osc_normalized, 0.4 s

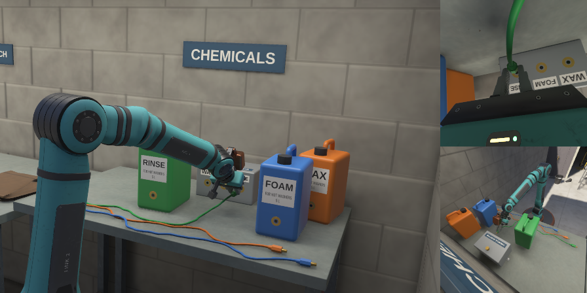R 817 77 73, 73 21 -64, -28 96 0, 19. Camera -329 -780 520, 76 62 -20, 64 -77 6

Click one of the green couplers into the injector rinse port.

[0.019, 0.011, 0.004, 0.005, -0.002, 0.021, 1.00]
